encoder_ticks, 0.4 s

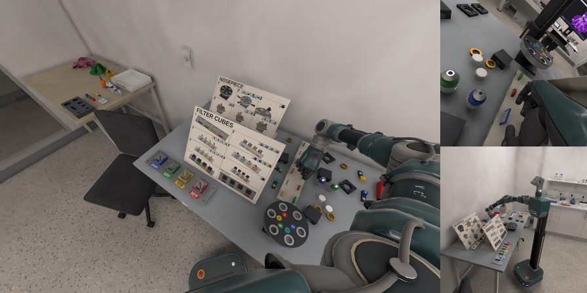R joints 64 70 -95 59 118 -91 -150, 369 -497 46, -1 -1 -100, -67 74 0, 25, tips 16 19 107, 16 75 108, 6 43 74, -10 40 66, -21 39 60. Torso joints 825. Base. Head -14 51. Camera 127 -25 681, 61 -15 -78, -24 -97 0
2772,2840,967,2715,3389,1010,346,25,16,19,107,16,75,108,6,43,74,-10,40,66,-21,39,60,825,0,0,2048,1889,2628

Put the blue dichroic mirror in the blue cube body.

2738,2813,969,2673,3395,1030,320,25,16,19,107,16,75,108,6,43,74,-10,40,66,-21,39,60,825,0,0,2048,1889,2628
